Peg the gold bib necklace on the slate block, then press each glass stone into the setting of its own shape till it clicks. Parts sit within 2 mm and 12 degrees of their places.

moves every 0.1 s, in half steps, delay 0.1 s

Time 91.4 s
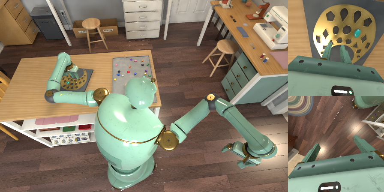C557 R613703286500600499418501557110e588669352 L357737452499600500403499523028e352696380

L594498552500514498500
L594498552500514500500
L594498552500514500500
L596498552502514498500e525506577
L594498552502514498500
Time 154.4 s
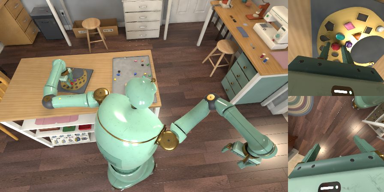C557 R613703286500600499418501557110e588669352 L345743439500600499513501599038e352695368

L500494498
L500488498
L500482498
L500478500500500498471
L500484500
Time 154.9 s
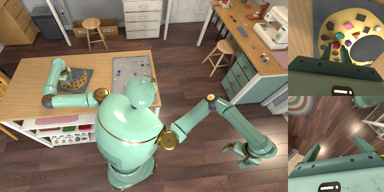C557 R613703286500600499418501557110e588669352 L346740439500600499513501599014e352694368

L500494500502500500500
L500502500
L500506498
L500506500
L500506500
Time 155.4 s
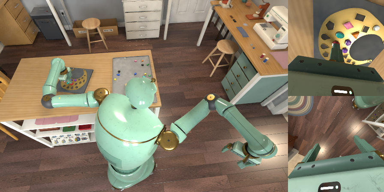C557 R613703286500600499418501557110e588669352 L346740439501600499513500599000e352693367

L500506500
L500506498
L500506498
hold
L500506500
hold
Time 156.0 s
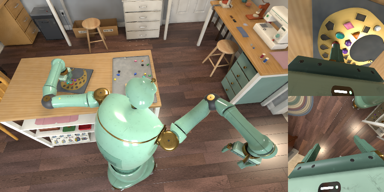C557 R613703286500600499418501557110e588669352 L346741439500600500513500599000e352694367

hold
L500494500
L502484500500500500533
L517480504500496500500e501490504
L536484511500490500500
L558490523500482498500
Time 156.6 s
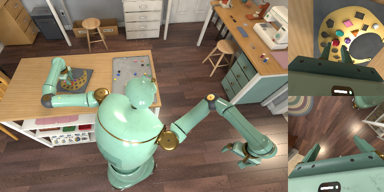C557 R613703286500600499418501557110e588669352 L349738440500600500509500600033e352691368

L572494527500478498500
L587496531500476500500e501476538
L598498535500476500500e501478550
L600500539500476498500e504478558
L602498537500476498500e507478566
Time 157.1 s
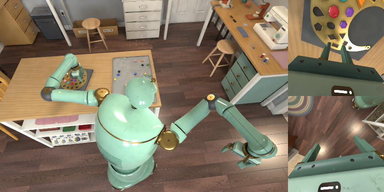C557 R613703286500600499418501557110e588669352 L369737448500600500490500600033e352686376

L602498537500476498500e510484571
L602498537500476498500e512490577
L600500539500476498500e517500582
L600498539500476500500
L600498539500476500500
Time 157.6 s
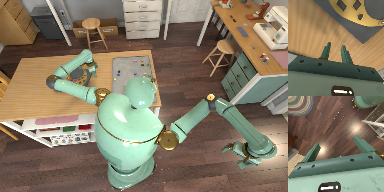C557 R613703286500600499418501557110e588669352 L399737460500600499466500594033e357682401

L600498537500476498500
L600498537502476498500
L600498537502476498500
L598498537500476500500
L594502536500474500500
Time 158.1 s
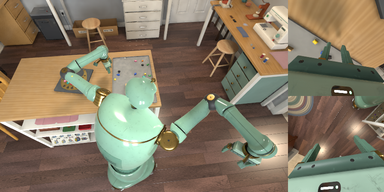C557 R613703286500600499418501557110e588669352 L423737469500600500449500586033e365690421

L579514532502474500500e563560566
L564522524502476500500
L543522516502482500500
L525520509500486498500
L511510505
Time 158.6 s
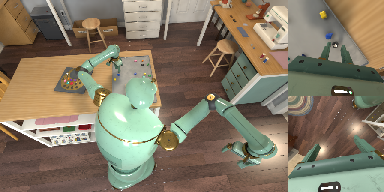C557 R613703286500600499418501557110e588669352 L440742476499600500433500574033e381705437

hold
L500498500502500500500
hold
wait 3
L498500498
hold
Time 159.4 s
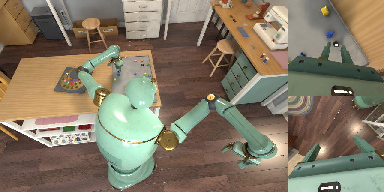C557 R613703286500600499418501557110e588669352 L441743476500600500431500572033e382706438

hold
hold
L500504500
L500510500
L502516500
L502516500500502500500
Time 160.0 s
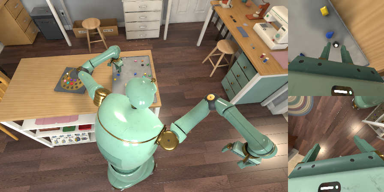C557 R613703286500600499418501557110e588669352 L440744476500600500431500572033e381706438

L500512498
L500508498500500500500
hold
hold
L498498500500500500480
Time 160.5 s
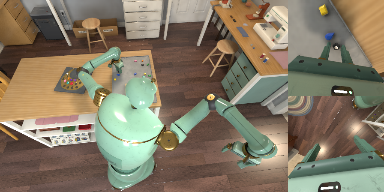C557 R613703286500600499418501557110e588669352 L441747476500600500431500573033e381707437

hold
hold
L500500498
L500498498
L500492498
L500484500
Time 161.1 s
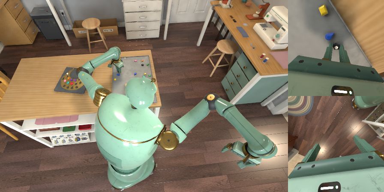C557 R613703286500600499418501557110e588669352 L441747476500600500431500573021e381707437

L500478500
L496472497
L481466491500498500500
L462464485500496500500
L440470476500494500500
